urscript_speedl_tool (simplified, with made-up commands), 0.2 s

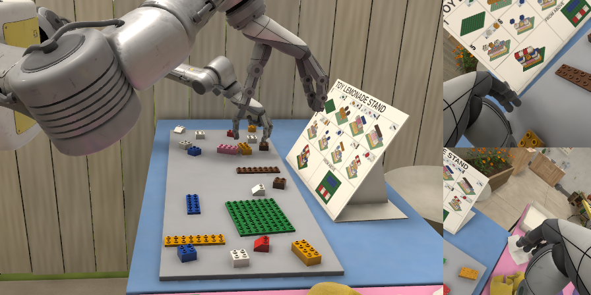R 101 187 760, 0 100 0, 100 0 8, 104, tips 9 -10 133, 25 112 135, 7 113 135, -11 113 131. L 102 464 1402, 0 100 1, -99 0 13, 71, tips 11 -7 134, 25 -94 136, 6 -94 136, -11 -43 71. Base. Camera 538, 1 34 94, 100 -2 0

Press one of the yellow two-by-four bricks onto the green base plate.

right: speedl(in_tool([0.000, 0.000, 0.000, 0.00, 0.00, 0.00]), a=5)
right: rq_move(0)
right: set_thumb([0.000, 0.000, 0.000])
right: set_index([0.000, 0.000, 0.000])
right: set_middle([0.000, 0.000, 0.000])
right: set_ring([0.000, 0.000, 0.000])
left: speedl(in_tool([-0.027, 0.017, 0.001, -0.03, 0.02, 1.19]), a=5)
left: rq_move(74)
left: set_thumb([0.000, 0.000, 0.000])
left: set_index([0.000, 0.000, 0.000])
left: set_middle([0.000, 0.000, 0.000])
left: set_ring([0.000, 0.000, 0.000])
set_base([0.000, 0.000, 0.00])
